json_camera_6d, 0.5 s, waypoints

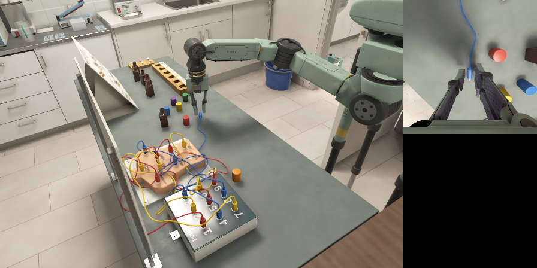R -7 -105 1070, 7 80 60, -100 6 3, 20. Base. Camera 611, -7 -79 -60
{"arm": {"position": [-0.007, -0.105, 1.070], "rotation": [0.010, 0.603, -0.797, -0.998, 0.058, 0.031], "gripper": 0.020}, "base": [0.000, 0.000, 0.000]}

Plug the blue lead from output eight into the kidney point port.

{"arm": {"position": [-0.005, -0.080, 1.089], "rotation": [0.014, 0.605, -0.796, -0.998, 0.061, 0.029], "gripper": 0.020}, "base": [0.000, 0.000, 0.000]}
